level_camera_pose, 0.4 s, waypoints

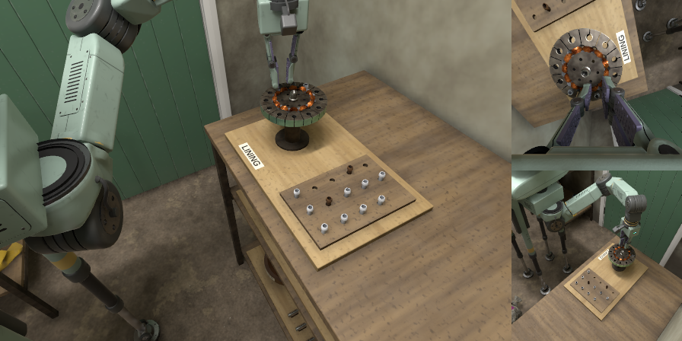R 34 328 574, 0 100 0, -100 0 -8, 18. Base. Camera 501, -4 73 69, 100 6 0
R509582393500600500400500492018 B500500500

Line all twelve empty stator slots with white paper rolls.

R510586369499600500402499479018
